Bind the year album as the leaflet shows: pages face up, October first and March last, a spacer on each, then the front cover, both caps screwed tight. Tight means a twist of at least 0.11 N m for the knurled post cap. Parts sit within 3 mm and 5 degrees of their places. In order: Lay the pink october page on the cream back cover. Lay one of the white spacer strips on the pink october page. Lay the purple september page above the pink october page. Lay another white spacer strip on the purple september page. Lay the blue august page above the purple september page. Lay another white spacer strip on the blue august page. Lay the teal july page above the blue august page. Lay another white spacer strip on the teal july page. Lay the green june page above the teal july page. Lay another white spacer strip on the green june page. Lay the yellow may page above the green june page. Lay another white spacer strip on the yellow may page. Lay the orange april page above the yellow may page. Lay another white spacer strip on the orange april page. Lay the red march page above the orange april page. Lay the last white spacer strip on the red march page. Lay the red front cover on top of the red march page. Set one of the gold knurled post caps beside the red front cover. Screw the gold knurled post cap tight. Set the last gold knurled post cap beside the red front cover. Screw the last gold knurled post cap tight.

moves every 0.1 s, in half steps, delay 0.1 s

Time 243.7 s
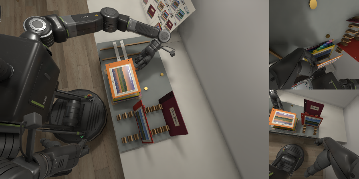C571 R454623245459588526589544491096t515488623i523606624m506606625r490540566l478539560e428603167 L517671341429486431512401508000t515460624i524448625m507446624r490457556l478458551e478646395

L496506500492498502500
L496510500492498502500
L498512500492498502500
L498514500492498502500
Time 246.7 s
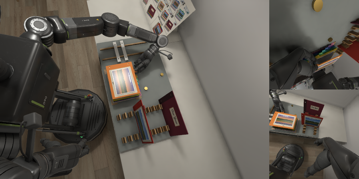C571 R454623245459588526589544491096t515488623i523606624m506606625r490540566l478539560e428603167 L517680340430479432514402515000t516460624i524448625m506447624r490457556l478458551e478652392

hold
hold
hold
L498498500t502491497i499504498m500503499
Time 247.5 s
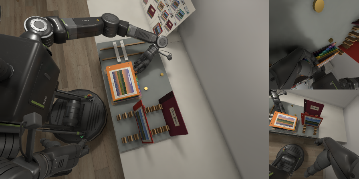C571 R454623245459588526589544491096t515488623i523606624m506606625r490540566l478539560e428603167 L517681340429480432514402514002t516463624i525446625m507446624r490457556l478458551e479652392

L498496500506500494500t500502500i500497500m500496500
L498496500512500488500t500504500i500494500m500496501r500502503l500501503
L496494500517500481500i499495500m500496501r500503504
L496492498523500475500r500502506l501502506
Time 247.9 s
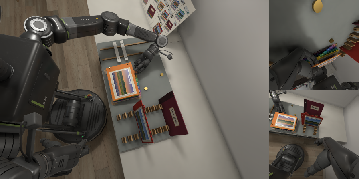C571 R454623245459588526589544491096t515488623i523606624m506606625r490540566l478539560e428603167 L517681340428491431507400507010t516466624i524440625m507441625r490459559l478459553e478650395

L496490498527500473500t499501500l501501503
L496490498527500471500l500500503
L496492498527500471500r500500502l500500502e487466531
L496494496527500471500r500500502
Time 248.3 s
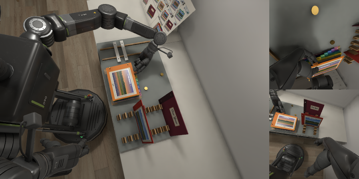C571 R454623245459588526589544491096t515488623i523606624m506606625r490540566l478539560e428603167 L516681340429518432487402488012t515467624i524439625m507439625r490460563l478460557e475644401

L494494496527500471500r500500502
L496494496525498473500r500500502l501500501
L498494498523498477500
L502494500519500481500
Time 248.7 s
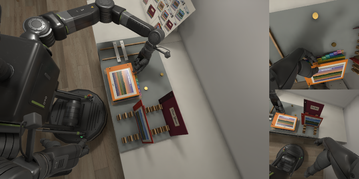C571 R454623245459588526589544491096t515488623i523606624m506606625r490540566l478539560e428603167 L516681339435543437469409471013t515467624i524439625m507439625r490460566l479460559e473639405

L504496500513500485500l500501501
L506496502510500490500
L508496502508500492500
L510496502508502494500
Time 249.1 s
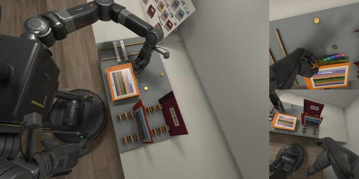C571 R454623245459588526589544491096t515488623i523606624m506606625r490540566l478539560e428603167 L518681340439553441462415464013t515467624i524439625m507439625r490460566l479461560e473637405

L508496502508502492500
L508494504506504490500
L504492508506508488500
L500490510505514484500
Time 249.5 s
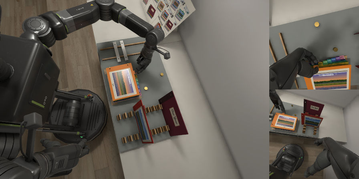C571 R454623245459588526589544491096t515488623i523606624m506606625r490540566l478539560e428603167 L520680341441559445455420461013t515467624i524439625m507439625r490460566l479461560e474636405

L498488510503520480500
L496488512503526476500
L494486512503530476500
L493484514503530476500
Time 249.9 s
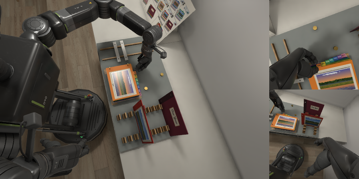C571 R454623245459588526589544491096t515488623i523606624m506606625r490540566l478539560e428603167 L520679344443570457437429468013t515467624i524439625m507439625r490460566l479461560e471634408

L492484512503530474500
L491486514503530474500
L491486514503530474500
L491486514503530474500
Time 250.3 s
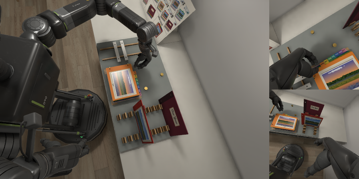C571 R454623245459588526589544491096t515488623i523606624m506606625r490540566l478539560e428603167 L519677347448581471420442482013t515467624i524439625m507439625r490460566l479461560e467633412

L491484514503530474500
L491486514503530476500e473488523
L491486514503530476500
L491486514503530476500
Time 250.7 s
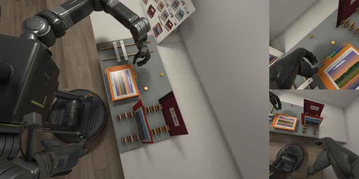C571 R454623245459588526589544491096t515488623i523606624m506606625r490540566l478539560e428602167 L518674350459589483409458500013t515467624i524439625m507439625r490460566l479461560e462631417

L491488514503530474500
L491486514503530474500
L491486514503530474500
L491486514503530476500
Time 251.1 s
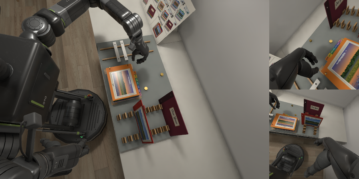C571 R454623245459588526589544491096t515488623i523606624m506606625r490540566l478539560e428603167 L517672354473596492405475519013t515467624i524439625m507439625r490460566l479461560e455631422

L491488516503530476500
L491488516501530474500
L491488514501530476500
L489488514501532478500
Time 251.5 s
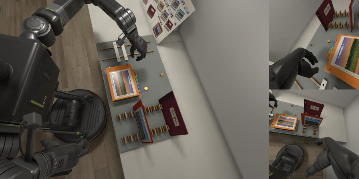C571 R454623245459588526589544491096t515488623i523606624m506606625r490540566l478539560e428603167 L515670357490599498408491539013t515467624i524439625m507439625r490460566l479461560e447630426

L489490514501532482500
L489494514501534486500
L488496512500536492500
L488498512500538496500
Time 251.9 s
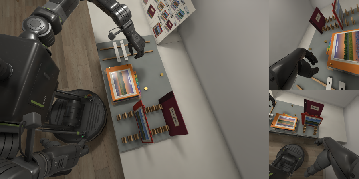C571 R454623245460588526589544491096t515488623i523606624m506606625r490540566l478539560e428603167 L514669360500600500420500560013t515467624i524439625m507439625r490460566l479461560e440630429

L486498511500540500500
L486498511500540500500
L486498511500540500500
L486498513500540500500
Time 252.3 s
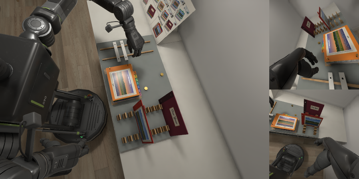C571 R454623245460588526589544491096t515488623i523606624m506606625r490540566l478539560e428603167 L511669362500600500440500580013t515467624i524439625m507439625r490460566l479461560e438630430

L486498513500540500500
L486500511500540500500
L486500511500540500500
L486498511500540502500
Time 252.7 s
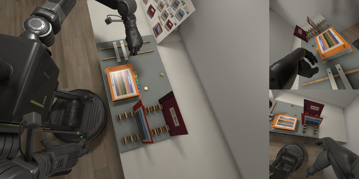C571 R454623245460588526589544491096t515488623i523606624m506606625r490540566l478539560e428603167 L508669365501600500465500594013t515467624i524439625m507439625r490460566l479461560e438630430

L488498510500540502500
L488498510500540500500
L486498511500540500500e514498495
L486498511500540500500
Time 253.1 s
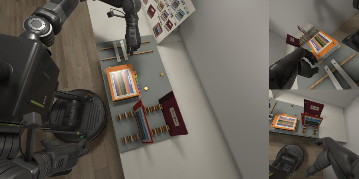C571 R454623245460588526589544491096t515488623i523606624m506606625r490540566l478539560e428603167 L506669367500600499493501600013t515467624i524439625m507439625r490460566l479461560e441631429

L486498511502540500500
L486498511502540500500
L486498511500538500500
L486498511500538500500
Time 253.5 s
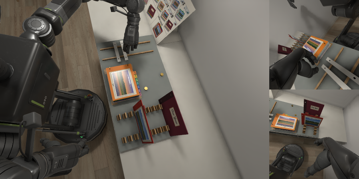C571 R454623245460588526589544491096t515488623i523606624m506606625r490540566l478539560e428603167 L503669370501600500521500598013t515467624i524439625m507439625r490460566l479461560e445631427

L486500511500538502500
L486500511500540502500
L484502511502540500500
L482504507502540500500
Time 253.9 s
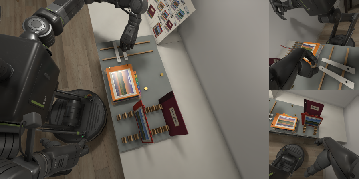C571 R454623245460588526589544491096t515488623i523606624m506606625r490540566l478539560e428603167 L500669372500600500547500588013t515467624i524439625m507439625r490460566l479461560e448632425

L480508505500540500500
L480510505500540500500
L480512503500536500500e512498494
L486506503502522500500
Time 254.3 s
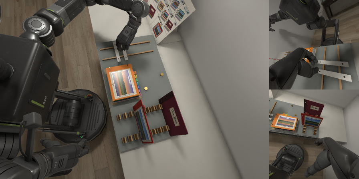C571 R454623245460588526589544491096t515488623i523606624m506606625r490540566l478539560e428603167 L497672373500600500569500572013t515467624i524439625m507439625r490460566l479461560e451633424

L494500500
L498500500500502500500
hold
hold
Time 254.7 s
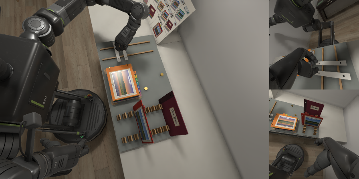C571 R454623245459588526589544491096t515488623i523606624m506606625r490540566l478539560e428603167 L496672373500600500572500569013t515467624i524439625m507439625r490460566l479461560e451633424

hold
hold
L490504500500516500500
L482510501500532500500
L478512503500540500500
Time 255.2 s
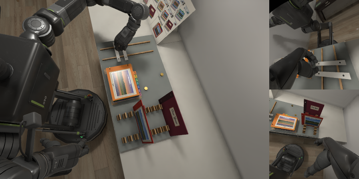C571 R454623245460588526589544491096t515488623i523606624m506606625r490540566l478539560e428603167 L494673373500600500579500561013t515467624i524439625m507439625r490460566l479461560e452633423

L478512503500540500500
L480514503502538500500
L480518503502536500500
L482524503500530500500
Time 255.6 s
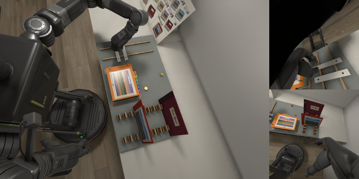C571 R454623245460588526589544491096t515488623i523606624m506606625r490540566l478539560e428603167 L490677374500600500593500538013t515467624i524439625m507439625r490460566l479461560e453635422

L486526503500524500500
L492524500500516500500
L494520500
L498512500500502500500
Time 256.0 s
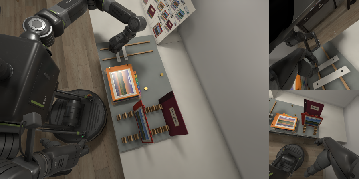C571 R454623245460588526589544491096t515488623i523606624m506606625r490540566l478539560e428603167 L488682374500600500597500526013t515467624i524439625m507439625r490460566l479461560e453637422

L498502500
hold
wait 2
L500502500t500506500i500495500m500495500
L500506500t500507500i500494500m500493500
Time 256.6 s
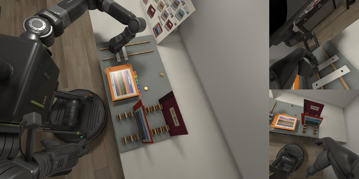C571 R454623245460588526589544491096t515488623i523606624m506606625r490540566l478539560e428603167 L488682375500600500597500526013t515467624i524439625m507439625r490460566l479461560e453637422

L498514498i500495500
L498518498
L498522500
L500522500
